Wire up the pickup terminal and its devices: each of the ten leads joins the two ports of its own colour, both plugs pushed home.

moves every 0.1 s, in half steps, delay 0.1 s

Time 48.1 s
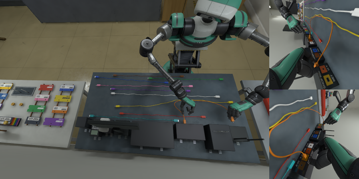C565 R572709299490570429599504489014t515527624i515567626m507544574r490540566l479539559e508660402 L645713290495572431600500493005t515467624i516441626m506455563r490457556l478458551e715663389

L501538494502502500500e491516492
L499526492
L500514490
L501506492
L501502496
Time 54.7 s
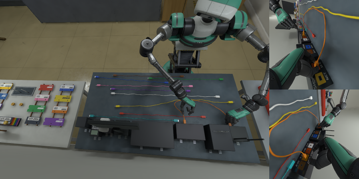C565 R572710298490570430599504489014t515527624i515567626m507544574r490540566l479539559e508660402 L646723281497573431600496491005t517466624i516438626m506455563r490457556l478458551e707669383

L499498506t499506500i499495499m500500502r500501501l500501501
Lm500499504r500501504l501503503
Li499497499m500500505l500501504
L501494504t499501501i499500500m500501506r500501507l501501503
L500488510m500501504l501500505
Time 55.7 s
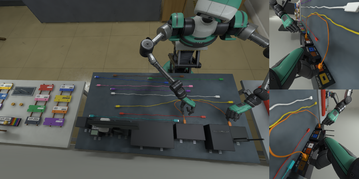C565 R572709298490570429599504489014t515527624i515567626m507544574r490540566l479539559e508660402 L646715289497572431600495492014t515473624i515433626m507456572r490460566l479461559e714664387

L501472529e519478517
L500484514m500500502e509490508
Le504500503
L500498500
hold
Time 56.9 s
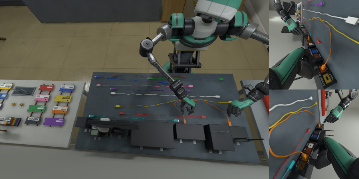C565 R572709299490570429599504489014t515527624i515567626m507544574r490540566l479539559e508661402 L647710294497573431600496492015t515474624i515432626m507456574r490460566l479461559e718660391

R489500502500504500500 L502500502500496500500
R477500504500508500500 L503500507500492502500
R456500509500516500500e483488519 L504498513498484500500
R437500512500522500500e475484530 L505498517500476500500
R419498515500528500500e470488538 L507496521500468500500
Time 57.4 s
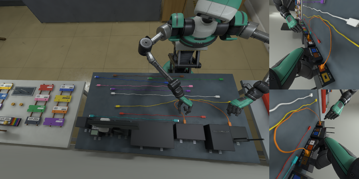C565 R566709300484570431598504481014t515527624i515567626m507544574r490540566l479539559e506660404 L648710296503572431600496500015t515474624i515432626m507456574r490460566l479461559e719658392

R408500517500530500500e467494543 L508500524500464500500
R404500517500532498500e466498547 L508498526500462502500e506478511
R402500516500534498500e471500544 L510500524500460502500
R402500516500534500500 L511498522500460502500
R404498517500534500500 L511496520498460502500
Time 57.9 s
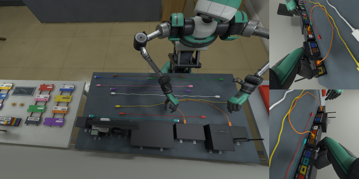C565 R541709304466570438589502455014t515527624i515567626m507544574r490540566l479539559e497658415 L651710302525572435595496532015t515474624i515432626m507456574r490460566l479461559e721651395

R402502518500534500500 L511498522498460502500
R402500516498534500500 L511498522498460500500
R404500515500534500500 L511498522500462500500
R404502515500534498500 L511502522500462500500
R402504516500532500500 L511504520500462502500
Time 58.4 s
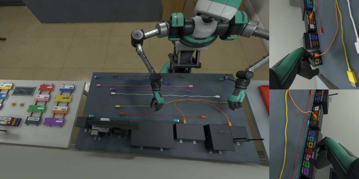C565 R515710309450571450572502430014t515527624i515567626m507544574r490540566l479539559e492661425 L654710308545572446579497562015t515474624i515432626m507456574r490460566l479461559e721653395

R402506516500532500500 L511506520498460502500
R402508516500534500500e493500519 L511508522498460500500e477496480
R402510514500534500500 L511510522500462500500e475494480
R400510514498534500500 L511510520500462500500e475496480
R402510514498534498500 L513512520500462500500
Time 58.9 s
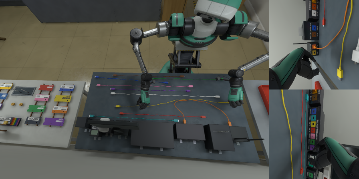C565 R489712314438571467548501412014t515527624i515567626m507544574r490540566l479539559e490662431 L658712314559572464553499585015t515474624i515432626m507456574r490460566l479461559e716653390

R402510516500534498500 L513512520500462500500
R400510516500534500500 L513510520500460500500
R402508514500532500500 L511510520500460500500
R404510515500532500500 L511510518500462500500e473502481
R413508514500530500500 L513510518500466500500e476492486
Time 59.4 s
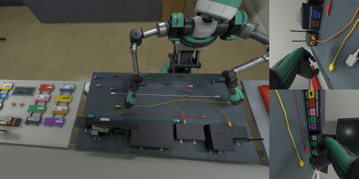C565 R464715319432572486520500402014t515527624i515567626m507544574r490540566l479539559e490663432 L662715320568572486521500598015t515474624i515432626m507456574r490460566l479461559e709654385

R425506510500526500500 L512508516500472500500e478492488
R446504507500518500500 L508504511500480500500
R466502507500512500500 L505504507500486500500
R485500504 L502502502500492500500
R494498501
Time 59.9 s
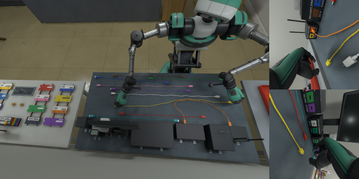C565 R449716322431572499502500400014t515527624i515567626m507544574r490540566l479539559e491664428 L664716323569572499501500600015t515474624i515432626m507456574r490460566l479461559e705654383

hold
hold
hold
R500506500 L500506502
R500514498 L500514502
R501526494 L500528502
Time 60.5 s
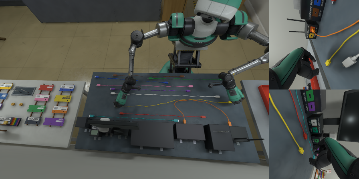C565 R448717322431572499502500400014t515527624i515567626m507544574r490540566l479539559e491664428 L664717323570572500500500600015t515474624i515432626m507456574r490460566l479461559e704654382

R501536492 L500536500
R501544494 L498544500
R501546494 L498546500
R500538498 L498540502
R502530498e505502493 L500530502
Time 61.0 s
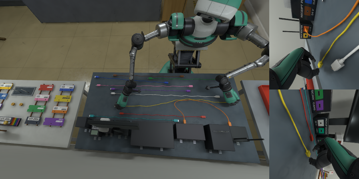C565 R448727320431572499502501400014t515527624i515567626m507544574r490540566l479539559e492666425 L664728323570572500500500600015t515474624i515432626m507456574r490460566l479461559e703659381

R500518500 L500518502
R500510500 L502510500
L500504500
L500502500
R500502500500500500500 L500502500
Rt500501501i500496500 Lt501497500i500504500
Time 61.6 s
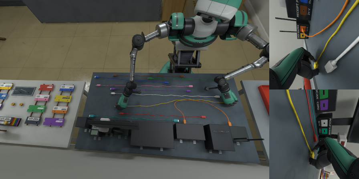C565 R448731320431572498502500400014t515527624i515567626m507544574r490540566l479539559e493667423 L663731324570572500500500600015t514474624i515433626m507456574r490460566l479461559e702661380

Rt500503501i500494500 Lt500495500i500506500
Lt501495500
Rt501505500i501493500 Lt501495500i501507500
Rt500506500i501492500 Lt501495500i501508500
Rt500506499i501492499 Li501508499
R500504502t500506500i501491499 Li501508499
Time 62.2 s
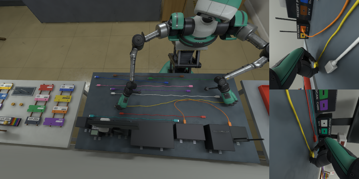C565 R448731320431572498502500400006t515531625i515562627m507544574r490540566l479539559e493667423 L663731323570572499500501600006t515468625i515438627m507456574r490460566l479461559e702661380

Rt500504499i501492498 Lt501494498i502510497m500500499
Rt501510497i502486495m500500498r500501498l500501498 Lt502487496i503516495m500500497r500500497l500500498
Rt502517494i504480492m500500497r500500497l501500497 Lt502482494i504520492
Rt502518493i504479492 Lm500500497l501500497
Rt502519493m500500497r500500497l501500497 Lt502482494i503521492m500500497r500500497
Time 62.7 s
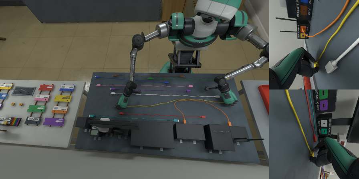C565 R449731320431572498502500400003t515533625i516559626m507544572r490540564l479539558e493667423 L664731323570572499500501600004t515467624i516441626m507456572r490460564l479461558e702661380

Rt502518494m500500497r500500497 Li502520492m500500497l501499498
Ri502479492m500500497l500500498 Lm500500497r500500497l500500498
Rt503517494m500500497r500500497l500500498 Lt502483495i503518494m500500497r500500497l500500498
Rt502513496i502484495 Lt502482494i503519493m500500497l500500498
Rt501505499i502495499m500500501r500501500l501500500 Lm500500497r500499497l500499498
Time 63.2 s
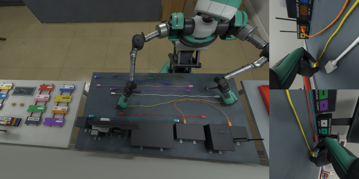C565 R449731320431572498502500400002t514534624i516559626m507544568r491540560l479539554e493667423 L663731324570572499500501600004t515467625i516442626m507456568r491460560l479461554e702661380

Rt500500499i501501500r500500502l500500501 Lt503481493m500500497l500499498
Rt500499500i501502500 Lm500500497
Rt500499500i501503500l500500501 Lt503482494m500499498r499499499l500499499
Rt500499500i501503500
Rt500497500i500505500
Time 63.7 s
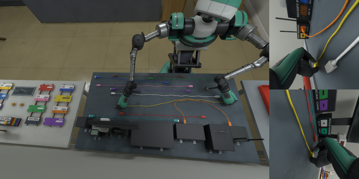C565 R448730320431572498502500400006t514531625i516560626m507544569r491540561l479539555e493667423 L663731324570572499500501600004t515467624i516442626m507455563r490459557l479459552e702661380

Ri500506500 Lr500499499l500499499
hold
Rt500501500i501506501
Rt500502499i501506501
R502502498
R502502498t500501500i501506502
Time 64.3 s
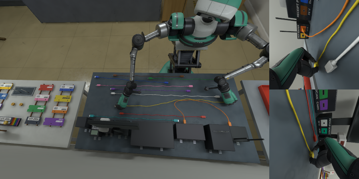C565 R448730320431572498502500400009t514529624i517563625m507544569r491540561l479539555e493667423 L663731324569572499500501600004t515467624i516442626m507455563r490458556l478458551e702661380

R502500498
R502500498t501501501i499499500m499500506r499500505l500500505
R502500498t501504500i499491499
Rt501505500i499490499
Rt500505500i500492499m500500501
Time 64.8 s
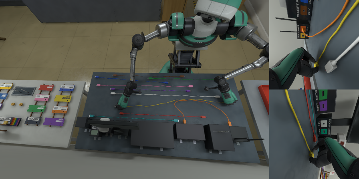C565 R449730320431572498502500400008t515531625i516564626m506544573r490540565l479539559e493667423 L663731324570572499500501600004t515467624i516442626m507455563r490458556l478458551e702661380

Rt500503499
Rt501510497i501490496m500500498r500500498l500500498
Rt502516494i503484494m500500497r500500497l501500497
Rt502518494i503482493m500500497
Rt502518494m500500497r500500497l501501497
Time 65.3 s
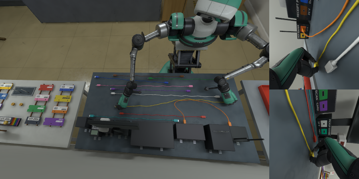C565 R449730320431572499502500400003t515533624i516559626m506544573r490540565l479539558e493667423 L663731324570572499500500600004t515467624i516442626m507455563r490458556l478458551e702661380

Rm500500497r500500497
Rm500500497l500500498
Rm500500497r500500497l500500498
hold
Rm500500497r500501497l500501498 L500502500
R500492500 L500494500e498490500
